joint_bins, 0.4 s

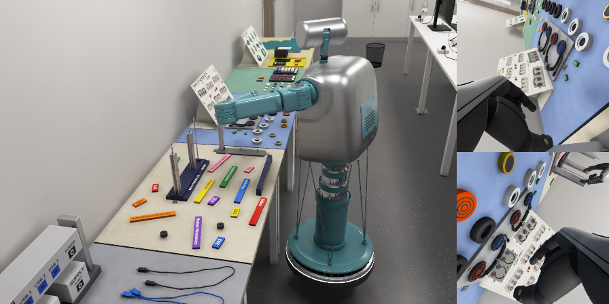R joints -1 68 -7 101 -38 15 20, 549 -413 133, 93 -17 -32, 17 98 -1, 27, tips 15 17 124, 15 76 125, 7 44 74. L joints 92 47 -99 131 22 -65 36, 505 124 175, 54 24 -81, -56 82 -13, 30, tips 15 -16 125, 16 -77 125, 6 -43 75. Torso joints 265. Base. Camera -656 1662 1005, 55 -69 -47, -80 -59 -6

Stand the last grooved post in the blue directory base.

129 127 127 127 128 128 128 72 128 128 128 128 128 128 128 128 128 112 126 100 122 72 118 115 78 128 128 128 128 128 128 128 128 128 129 128 128 128
